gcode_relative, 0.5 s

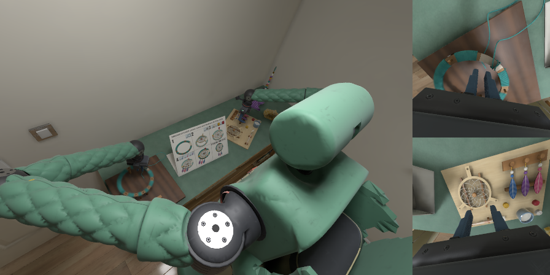R 621 -612 169, 0 1 -100, 40 -92 -1, 41. L 643 210 109, 0 0 -100, -63 -78 0, 15. Base. Camera 62 371 1130, 42 -49 -76, -61 -78 16

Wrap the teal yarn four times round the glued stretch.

T1 G91 G1 X-0.3 Y0.3 Z0.4
T2 G91 G1 X-8.6 Y0.4 Z-6.4 A0.1 B0.1 C19.1 S15.2
